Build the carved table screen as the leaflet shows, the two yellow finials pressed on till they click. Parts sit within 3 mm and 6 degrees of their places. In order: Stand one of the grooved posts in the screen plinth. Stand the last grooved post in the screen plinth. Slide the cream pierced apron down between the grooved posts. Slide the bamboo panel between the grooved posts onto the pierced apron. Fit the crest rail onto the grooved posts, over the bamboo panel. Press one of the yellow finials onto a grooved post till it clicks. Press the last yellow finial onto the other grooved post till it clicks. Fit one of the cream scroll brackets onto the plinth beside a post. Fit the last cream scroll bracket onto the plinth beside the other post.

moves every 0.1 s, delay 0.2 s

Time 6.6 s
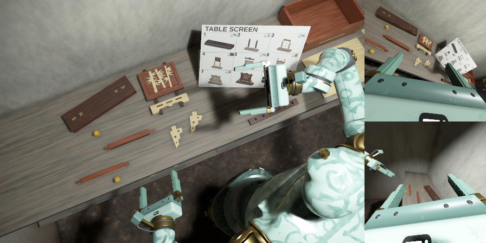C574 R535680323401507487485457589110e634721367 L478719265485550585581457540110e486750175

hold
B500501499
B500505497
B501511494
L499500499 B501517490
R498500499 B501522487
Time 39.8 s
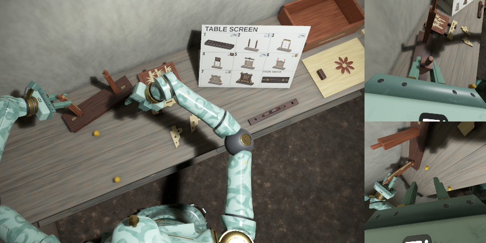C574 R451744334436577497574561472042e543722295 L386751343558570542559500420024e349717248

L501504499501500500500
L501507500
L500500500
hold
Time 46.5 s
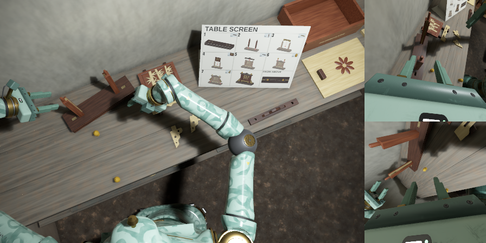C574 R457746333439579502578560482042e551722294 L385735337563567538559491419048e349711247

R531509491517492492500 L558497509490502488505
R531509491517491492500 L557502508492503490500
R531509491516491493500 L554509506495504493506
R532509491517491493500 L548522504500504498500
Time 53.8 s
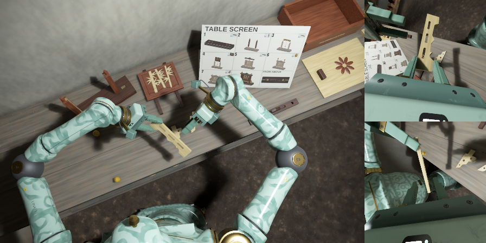C574 R500736310438565456529571564039e581715281 L473742316572569501438565455039e378718274

hold
R496506493
R492512487500501500500
R490514485500502501500
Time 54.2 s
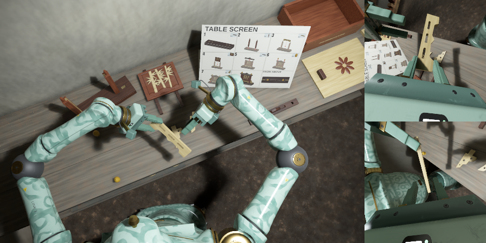C574 R500736309438565456529571564039e581715280 L473742316572569501438565455039e378718274

R488515486
R487514488
R488512490
R491508493
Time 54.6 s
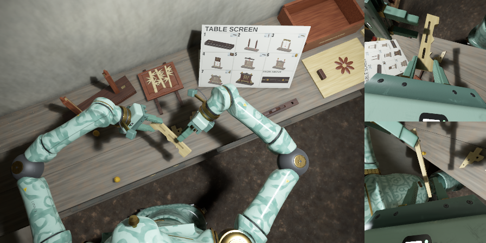C574 R495743303437564457530571563039e582719279 L473742316572569501438565455039e378718274

R495504496
R498502498
hold
hold
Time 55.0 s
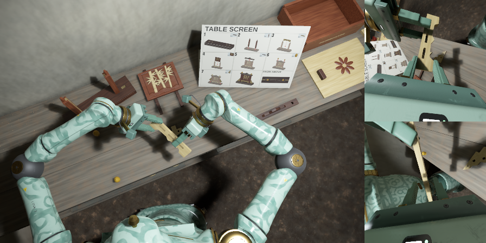C574 R491746301437564457529571563039e582721280 L473742316572569501438565455039e378718274

R500499500501500500461
hold
hold
R500500499
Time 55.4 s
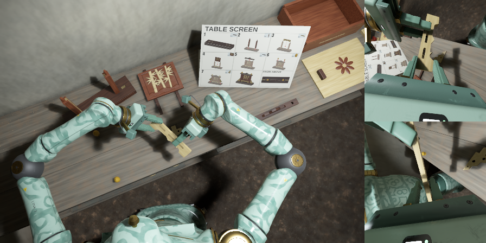C574 R491746301437565458530571564009e582721280 L473741316572569501438565455039e378718274

hold
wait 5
L500499500500501500521
hold
L500499499
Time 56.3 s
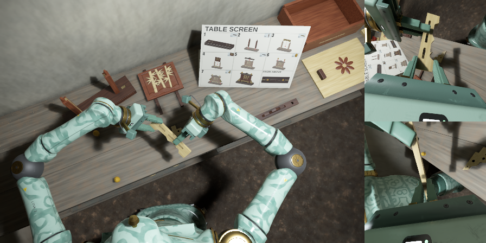C574 R491747301437565458530571564009e582721280 L473742316572570501438564455050e378718274

hold
L499498499
L496496499
L491492499500499500500
L485486500
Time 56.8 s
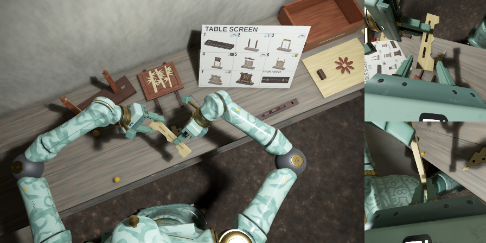C574 R491747301437565457529571564009e582721280 L473741316572570501438565455060e377718274

R500499499 L482483500
L484485500
L488489500
hold
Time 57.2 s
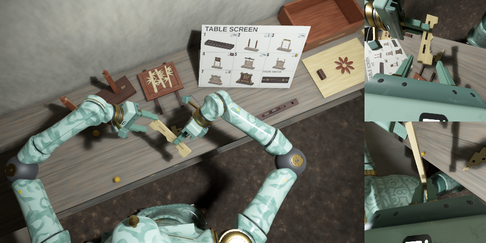C574 R491746301437565457530571564009e582721280 L466735316572569501439565455060e373715272

hold
hold
L500499499
hold
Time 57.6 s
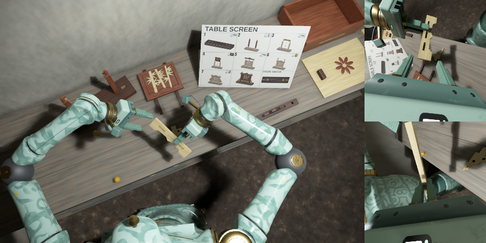C574 R491746301437565457530571564009e582721280 L464733316572569501438565455060e372714271

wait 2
L500499499500499500500 B500501503
B500502511
B501504522
B501506533
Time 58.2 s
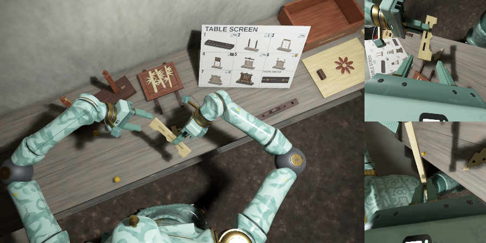C574 R490746301437565457529571564009e580721281 L462733316572570503439564454060e371714269

B501508543
B501510552
B502512560
B502513567
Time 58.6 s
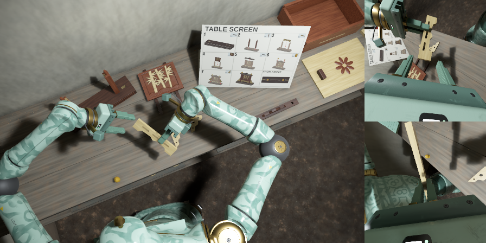C574 R472747302443565449520571567009e565721294 L443733313571570512446564446060e358714255

B502514571
B501515574
B501515575
B502515576
